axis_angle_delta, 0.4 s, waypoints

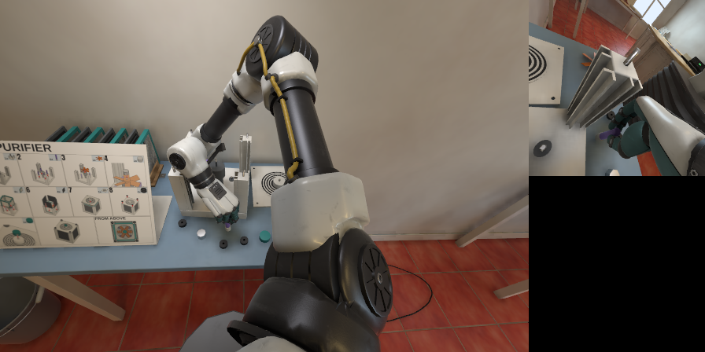R 291 -366 82, 0 0 -100, -99 10 0, 8, tips 16 32 124, 24 54 125, 7 56 125, -9 41 58, -21 40 52. Base. Head -64 42. Camera 77 -80 610, 26 -66 -70, -89 -44 9

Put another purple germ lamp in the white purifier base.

position: 0.5 -0.2 7.5; rotation: 0.17 -0.07 0.98 0.8; gripper: 0.0; thumb: 0.0 0.6 -0.2; index: -0.1 -0.3 -0.1; middle: -0.1 -0.3 -0.1; ring: -0.1 0.1 -0.1; little: 0.0 0.2 -0.1
base: 0.0 0.0 0.0
head: 0.1 0.0
